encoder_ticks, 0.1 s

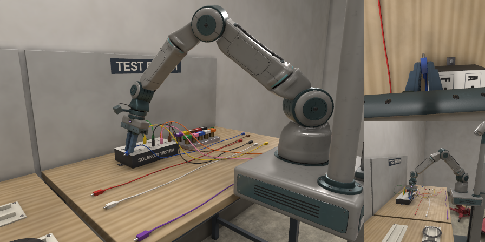R joints -40 44 -21 93 41 41 82, 585 296 88, 9 25 -96, 99 5 11, 11. Torso joints 560. Base. Camera -201 786 377, 70 -69 -20, -70 -71 -1
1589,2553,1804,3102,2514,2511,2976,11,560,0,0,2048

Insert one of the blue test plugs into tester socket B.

1525,2563,1718,3051,2403,2563,3038,0,560,0,0,2048
